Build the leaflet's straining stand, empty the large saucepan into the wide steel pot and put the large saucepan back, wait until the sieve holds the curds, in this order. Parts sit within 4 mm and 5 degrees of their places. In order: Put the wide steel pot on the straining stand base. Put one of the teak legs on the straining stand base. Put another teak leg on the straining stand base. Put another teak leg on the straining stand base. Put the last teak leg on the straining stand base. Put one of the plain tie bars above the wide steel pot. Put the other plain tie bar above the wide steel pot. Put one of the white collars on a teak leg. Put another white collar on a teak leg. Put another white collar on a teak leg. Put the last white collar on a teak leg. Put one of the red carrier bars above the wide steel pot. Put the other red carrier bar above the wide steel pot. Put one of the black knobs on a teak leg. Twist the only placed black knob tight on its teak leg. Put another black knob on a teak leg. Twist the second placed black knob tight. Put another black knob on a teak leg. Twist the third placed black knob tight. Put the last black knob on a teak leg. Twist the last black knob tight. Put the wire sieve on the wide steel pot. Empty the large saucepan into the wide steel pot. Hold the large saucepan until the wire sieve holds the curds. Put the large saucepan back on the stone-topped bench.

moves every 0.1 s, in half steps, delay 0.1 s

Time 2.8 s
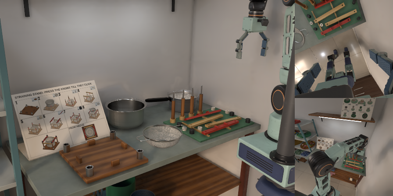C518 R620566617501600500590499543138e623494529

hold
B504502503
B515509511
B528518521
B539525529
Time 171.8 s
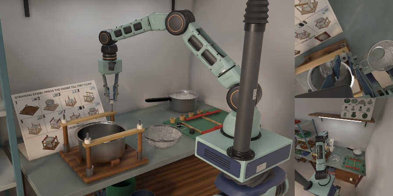C518 R457612607501600503590498543023e528522558

R502512501
R500512500
R498510499
R500510500
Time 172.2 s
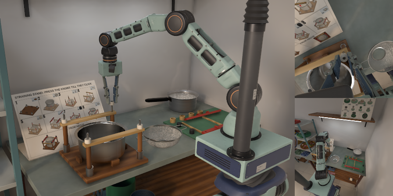C518 R458615607501600503590498543023e528522559

R500510500
R500510500
R500512500
R500512500
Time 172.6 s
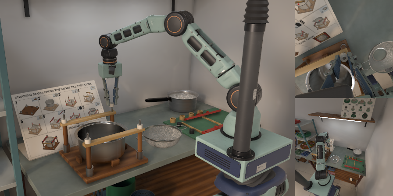C518 R457617607501600503590498543023e528523559

R500510500
R500510500
R500510500
R500510500
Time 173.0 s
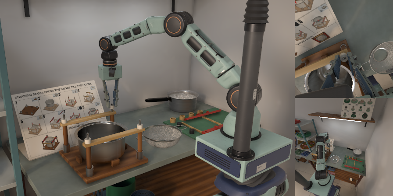C518 R458619607501600503590498543023e527523559

R500510500
R500510500
R500510500
R500510500
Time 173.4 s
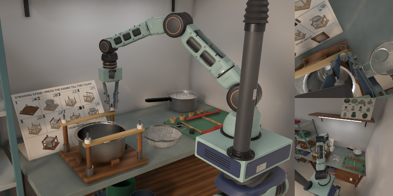C518 R457622607501600503590498543023e527524559

R500510500
R500508500
hold
hold
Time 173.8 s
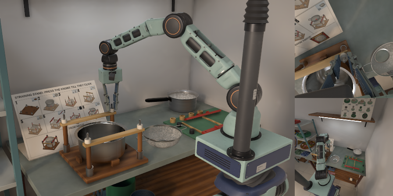C518 R457623607501600503590498543023e526524559

R500504500498500499516
hold
R500504500500500500500
hold
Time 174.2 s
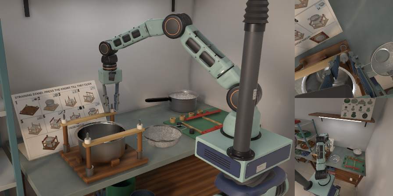C518 R457624607502600502590498543037e526525560

hold
hold
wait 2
R500484500
R500464500
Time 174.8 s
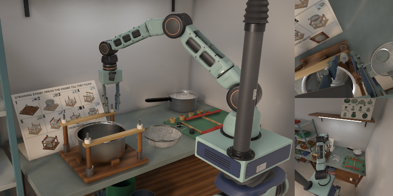C518 R458624607501600503590498543039e526525560

R501438498
R509426500500502500500
R539438508500510500500
R571464519500520500500
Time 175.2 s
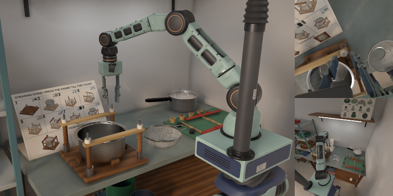C518 R458612607501600503590498543039e529521558

R592496525498526499500
R599522526497528501500
R599534525500528500500
R599532525500530500500
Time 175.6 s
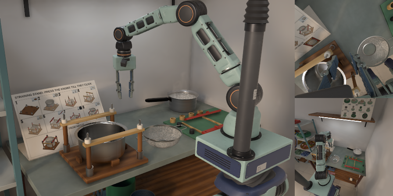C518 R476610611501600502596499527039e540512557

R598532524500528500500
R600534527498528499500
R599532526498528499500
R599532526500528500500
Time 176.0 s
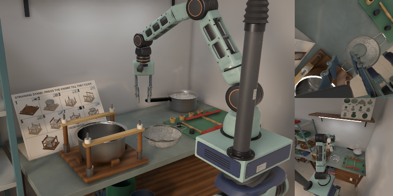C518 R498617616501600502600499505039e549507556

R599532525500528500500
R601532525500528500500
R599532526500528500500
R599534526499528497500
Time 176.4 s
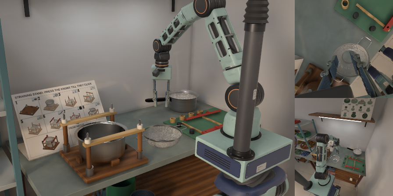C518 R520624622500600501599500484039e555505557

R599534525499528497500
R599534525500530500500
R599532525500530500500
R601532525500528500500
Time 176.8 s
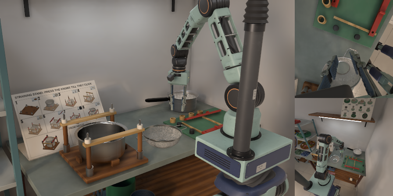C518 R541632627501600501593500463039e560505562

R599532526500528500500
R599532526500528500503
R599534525500528500500
R601532525501528498500
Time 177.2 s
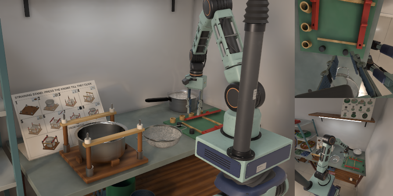C518 R563639632500600500583500444039e565507569

R600532527501528498500
R595532525500526500500
R590530525500526500500
R581526520500522500500
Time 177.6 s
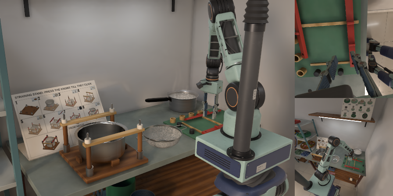C518 R584646637500600500570500428042e571512578

R557518515503516499500
R536512509503510499500
R517504506501506498500
hold
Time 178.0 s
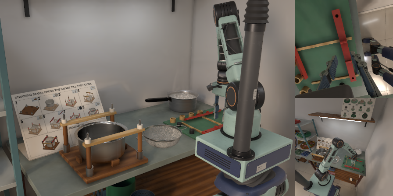C518 R597650640500600500560500420042e576516584

R500500500500500500500
hold
hold
R498514495
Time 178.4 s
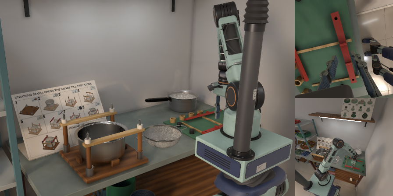C518 R598650641500600500559500419042e577516584

R499530488
R501540489
R503542495
R502538496
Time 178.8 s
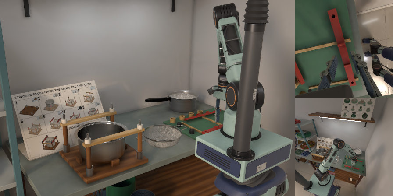C518 R598656639500600500559500419042e577518586

R500528500
hold
R500502500
R500500500500500500460
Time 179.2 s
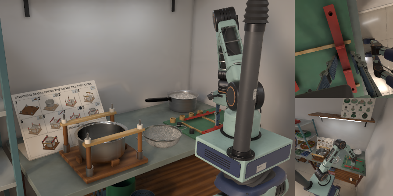C518 R598662639500600500559500419042e578521590

R500500500500500500460
R500500500500500500460
R500500500500500500465
hold
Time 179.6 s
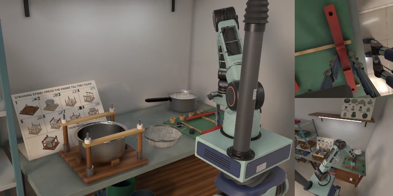C518 R598662639500600500559500419024e578521590

R500500500
hold
hold
R500484500
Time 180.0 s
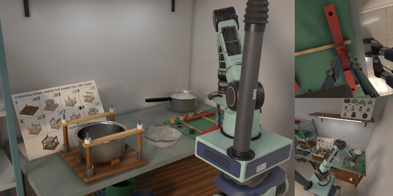C518 R598662639500600500559500419023e578521590

R500464500
R498438499
R496418498
R488404492499496502500
